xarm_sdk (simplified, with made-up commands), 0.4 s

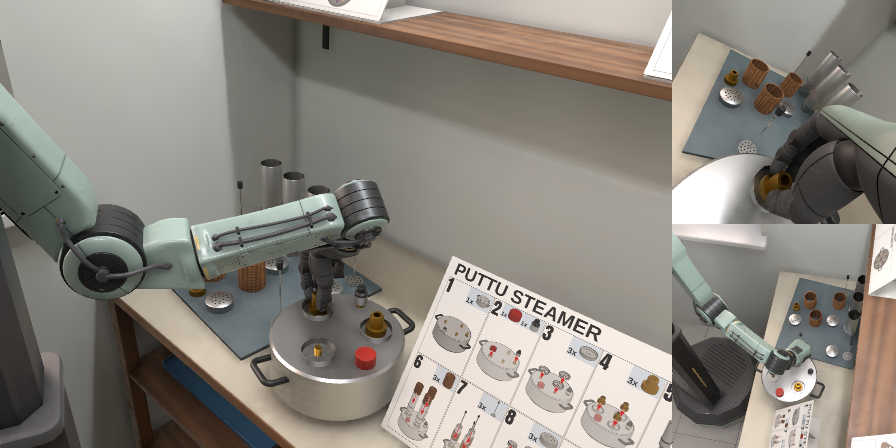R 137 -521 136, -1 1 -100, 100 -8 -1, 18, tips 19 36 149, 31 73 150, 8 74 150, -14 48 79. Base. Camera -641 -213 752, 80 -35 -49, -38 -92 3
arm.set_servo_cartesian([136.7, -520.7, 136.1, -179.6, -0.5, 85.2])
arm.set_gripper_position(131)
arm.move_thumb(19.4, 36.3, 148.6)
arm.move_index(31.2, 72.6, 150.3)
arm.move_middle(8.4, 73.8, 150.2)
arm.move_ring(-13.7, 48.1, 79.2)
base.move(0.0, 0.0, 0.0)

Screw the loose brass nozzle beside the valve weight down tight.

arm.set_servo_cartesian([136.1, -518.6, 135.7, -179.8, -0.1, 46.8])
arm.set_gripper_position(0)
arm.move_thumb(21.9, 62.0, 140.2)
arm.move_index(29.0, 61.7, 146.0)
arm.move_middle(7.3, 60.6, 144.9)
arm.move_ring(-13.7, 48.1, 75.2)
